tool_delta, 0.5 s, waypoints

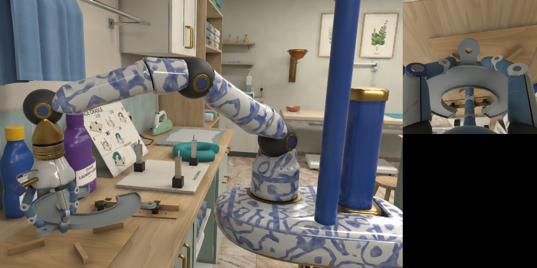R -309 338 672, 1 100 6, -69 -3 72, 59, tips 0 -35 145, 28 15 145, -40 22 147. Base. Camera 452, 0 20 98, 100 -2 0

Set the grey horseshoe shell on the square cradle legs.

R410538466502497538485t500506499i488502497m520490495 B500500500
